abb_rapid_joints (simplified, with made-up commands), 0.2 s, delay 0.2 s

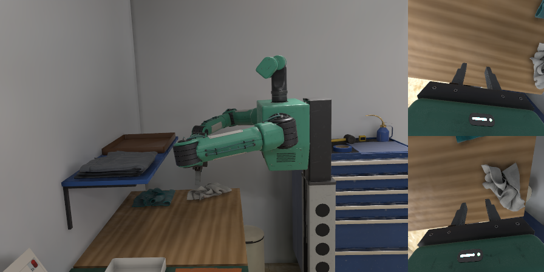R joints 78 62 -88 126 77 -85 64, 467 -270 205, 5 0 -100, 1 -100 0, 45. L joints 83 19 -93 114 77 -88 96, 459 -13 211, 8 0 -100, 0 -100 0, 45. Torso joints 685. Base. Camera 290 1751 753, 7 -98 -18, -100 -6 -5
T_ROB_R: MoveAbsJ [78.3,61.6,-88.5,125.7,77.3,-84.8,64.3], v10, fine, tool0;
T_ROB_R: g_MoveTo 44.8;
T_ROB_L: MoveAbsJ [83.3,18.7,-93.2,113.8,77.2,-87.9,95.7], v10, fine, tool0;
T_ROB_L: g_MoveTo 44.7;
Set_torso [685.1];
Set_base [0.0,0.0,0.0];

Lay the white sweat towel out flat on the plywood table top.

T_ROB_R: MoveAbsJ [78.3,61.2,-88.5,125.7,77.3,-85.0,64.7], v200, fine, tool0;
T_ROB_L: MoveAbsJ [83.2,19.1,-93.2,114.0,77.1,-87.7,95.5], v200, fine, tool0;
Set_base [-7.7,-92.6,0.2];
